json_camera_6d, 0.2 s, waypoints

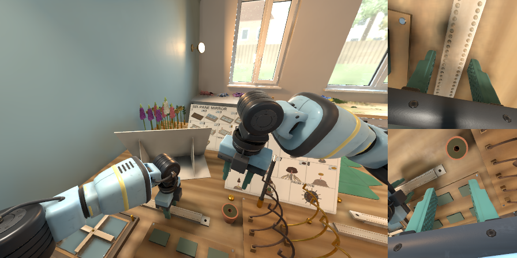R 115 141 376, -4 84 54, 86 31 -41, 44. L -90 311 522, 0 90 43, 28 -42 87, 44. Base. Head -14 26. Camera 516, 0 -90 -44
{"right": {"position": [0.115, 0.141, 0.376], "rotation": [0.514, -0.446, 0.733, 0.857, 0.310, -0.412], "gripper": 0.044}, "left": {"position": [-0.090, 0.311, 0.522], "rotation": [-0.961, -0.122, 0.247, 0.275, -0.415, 0.867], "gripper": 0.044}, "base": [0.000, 0.000, 0.000], "head": [-0.246, 0.452]}

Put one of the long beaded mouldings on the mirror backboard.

{"right": {"position": [0.115, 0.141, 0.376], "rotation": [0.514, -0.446, 0.733, 0.857, 0.310, -0.412], "gripper": 0.044}, "left": {"position": [-0.090, 0.311, 0.522], "rotation": [-0.960, -0.123, 0.250, 0.279, -0.415, 0.866], "gripper": 0.044}, "base": [0.000, 0.000, 0.000], "head": [-0.246, 0.452]}
